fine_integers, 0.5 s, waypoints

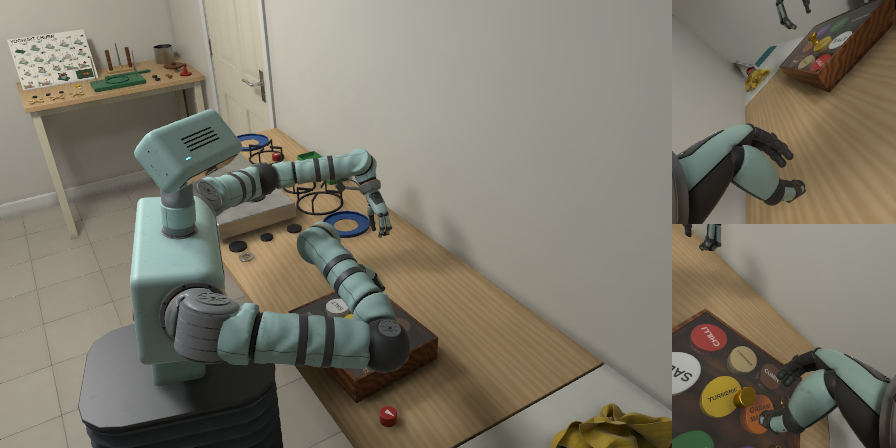R 400 -11 149, -2 -3 -100, 100 4 -2, 42, tips 13 12 104, 20 67 105, 6 66 105. L 559 360 88, 0 0 -100, -34 94 0, 27, tips 13 -19 105, 20 -59 105, 5 -59 105. Base. Camera 117 -1016 969, 19 84 -51, 97 -25 -4
40008,-1141,14904,21656,22634,-555,4174,1298,1213,10434,2042,6653,10546,587,6642,10488,55866,35962,8818,5382,-30937,65,2682,1287,-1949,10453,1991,-5880,10509,509,-5902,10474,0,0,0

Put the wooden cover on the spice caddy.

39929,-10338,17114,21808,22650,-53,5974,1298,285,10430,1957,7564,10542,585,7519,10486,55854,35810,8880,5382,-30942,54,2706,1300,-1925,10456,1989,-5886,10507,506,-5908,10471,0,12,-2
